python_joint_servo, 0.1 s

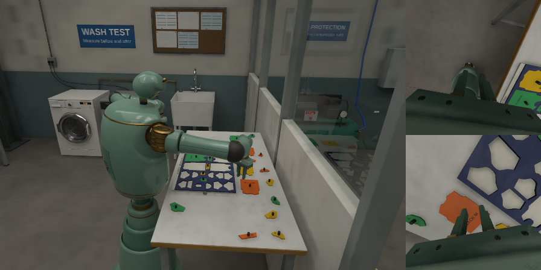R joints 89 44 -100 90 111 -89 58, 509 -252 67, 0 1 -100, -27 96 1, 26. L joints 82 100 -90 128 112 -94 -68, 290 447 125, 0 1 -100, 82 -57 -1, 26. Torso joints 366. Base. Camera -300 -1187 827, 47 79 -39, 86 -50 1
right.servo_j([1.547, 0.765, -1.748, 1.564, 1.943, -1.551, 1.004])
right.gripper.move(0.026)
left.servo_j([1.439, 1.750, -1.569, 2.237, 1.948, -1.643, -1.180])
left.gripper.move(0.026)
torso.move(0.366)
base.move(0.000, 0.000, 0.000)

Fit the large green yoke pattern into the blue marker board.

right.servo_j([1.529, 0.818, -1.714, 1.413, 1.970, -1.555, 0.867])
left.servo_j([1.439, 1.749, -1.569, 2.237, 1.948, -1.645, -1.179])
